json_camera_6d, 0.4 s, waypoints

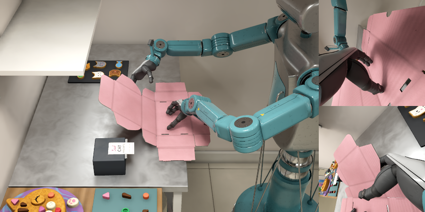R -75 -86 1853, 10 69 -71, -85 44 30, 77, tips 15 1 124, 20 94 125, 4 92 125. L 45 55 1779, -59 61 53, -4 64 -77, 74, tips 11 -2 124, 18 -92 126, 4 -90 125. Base. Camera 2015, 0 -80 -60
{"right": {"position": [-0.075, -0.086, 1.853], "rotation": [-0.524, -0.573, -0.630, -0.845, 0.439, 0.304], "gripper": 0.077, "thumb": [0.015, 0.001, 0.124], "index": [0.020, 0.094, 0.125], "middle": [0.004, 0.092, 0.125]}, "left": {"position": [0.045, 0.055, 1.779], "rotation": [0.807, 0.472, 0.355, -0.035, 0.638, -0.770], "gripper": 0.074, "thumb": [0.011, -0.002, 0.124], "index": [0.018, -0.092, 0.126], "middle": [0.004, -0.090, 0.125]}, "base": [0.000, 0.000, 0.000]}

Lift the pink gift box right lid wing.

{"right": {"position": [-0.020, -0.125, 1.832], "rotation": [-0.268, -0.506, -0.820, -0.911, 0.410, 0.045], "gripper": 0.075, "thumb": [0.015, 0.002, 0.124], "index": [0.022, 0.091, 0.126], "middle": [0.004, 0.093, 0.125]}, "left": {"position": [0.046, 0.065, 1.785], "rotation": [0.816, 0.466, 0.343, -0.033, 0.629, -0.777], "gripper": 0.059, "thumb": [0.016, -0.007, 0.125], "index": [0.021, -0.090, 0.126], "middle": [0.004, -0.091, 0.125]}, "base": [0.000, 0.000, 0.000]}
